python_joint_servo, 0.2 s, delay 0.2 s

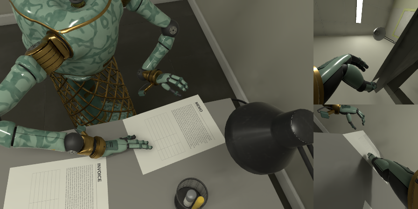R joints 120 88 28 122 -102 -14 -14, 352 -232 722, 20 7 -98, 69 70 19, 26, tips 47 87 63, 22 121 81, 3 130 84. L joints 52 25 53 99 -67 111 -59, 395 76 754, 96 -8 -26, -26 2 -97, 43, tips 13 -11 104, 18 -67 105, 4 -68 105. Torso joints 552. Camera 602 -443 1505, -29 47 -84, 85 53 0
right.servo_j([2.093, 1.529, 0.485, 2.122, -1.777, -0.244, -0.242])
right.gripper.move(0.026)
right.move_thumb(0.047, 0.087, 0.063)
right.move_index(0.022, 0.121, 0.081)
right.move_middle(0.003, 0.130, 0.084)
left.servo_j([0.899, 0.428, 0.931, 1.721, -1.171, 1.938, -1.028])
left.gripper.move(0.043)
left.move_thumb(0.013, -0.011, 0.104)
left.move_index(0.018, -0.067, 0.105)
left.move_middle(0.004, -0.068, 0.105)
torso.move(0.552)

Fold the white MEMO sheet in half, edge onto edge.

right.servo_j([2.096, 1.515, 0.483, 2.115, -1.746, -0.252, -0.267])
right.gripper.move(0.023)
right.move_index(0.024, 0.119, 0.080)
right.move_middle(0.004, 0.126, 0.088)
left.servo_j([0.902, 0.430, 0.929, 1.724, -1.171, 1.937, -1.028])
left.gripper.move(0.044)
